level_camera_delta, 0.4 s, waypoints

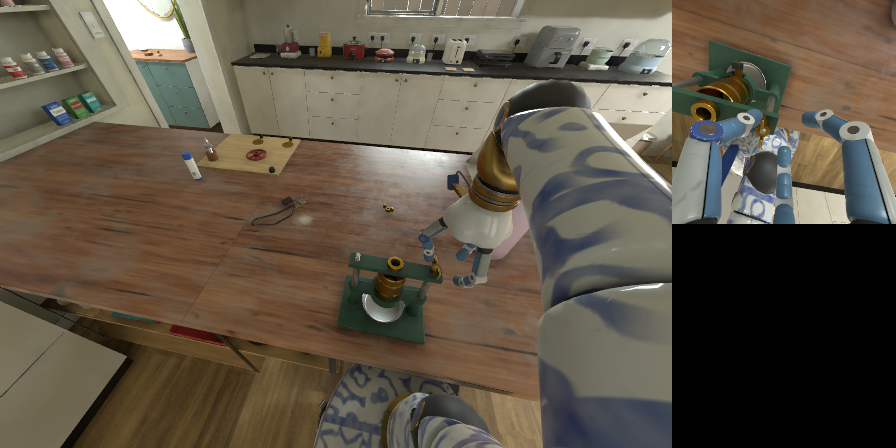R 210 347 240, 0 100 -1, 90 0 -43, 51, tips 0 -36 148, 28 16 147, -28 16 147. Base. Head 11 46. Camera 557, 0 72 70, 100 0 0

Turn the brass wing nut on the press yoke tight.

R525500486500491499498t500504499i500500500m500500500 B500500500
